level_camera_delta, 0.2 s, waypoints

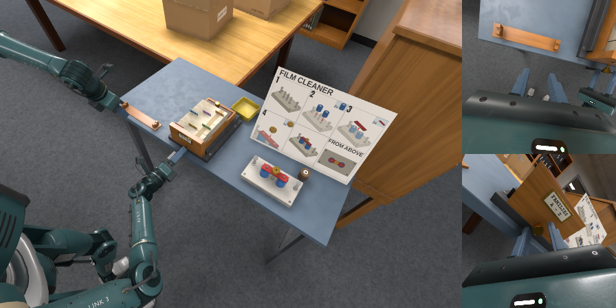R -136 733 481, 54 1 84, 41 -87 -26, 36. L -352 628 577, 17 95 27, 83 1 -55, 37. Base. Camera 771, 6 83 55, 100 -7 0

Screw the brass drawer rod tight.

R502500504492500488464 L500500500 B500500500
